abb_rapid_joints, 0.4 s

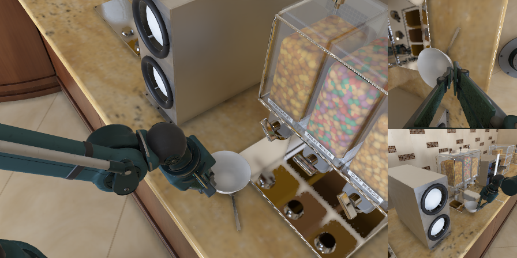R joints 12 -3 135 6 68 -103, 594 -92 94, 39 2 -92, -92 1 -39, 5. Torso joints 81. Camera 285 -474 954, 35 51 -79, 82 -57 0
MoveAbsJ [12.2,-2.8,135.1,6.0,68.1,-102.7], vmax, fine, tool0;
g_MoveTo 4.9;
Set_torso [80.9];

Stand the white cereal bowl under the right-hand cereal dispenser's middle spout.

MoveAbsJ [18.0,4.8,135.5,7.5,66.9,-108.4], vmax, fine, tool0;
g_MoveTo 0.3;
